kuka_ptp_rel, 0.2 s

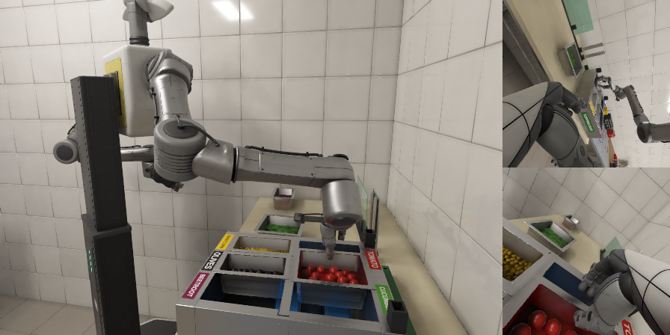R joints -31 57 27 84 116 -69 -84, 290 -659 113, 19 16 -97, 73 64 25, 30, tips 15 27 134, 26 73 135, 7 73 135, -11 44 71. L joints -38 28 -33 138 87 -60 33, 99 -17 214, -55 -80 24, -68 59 43, 104, tips 9 10 133, 25 -112 135, 6 -113 135, -11 -113 131. Torso joints 903. Base. Camera -319 -1154 490, 58 79 -21, 81 -59 -1

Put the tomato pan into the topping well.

R: PTP_REL {A1 1.41, A2 -1.29, A3 1.61, A4 -3.74, A5 3.06, A6 -3.72, A7 -3.48}
R: GRIP(30.2)
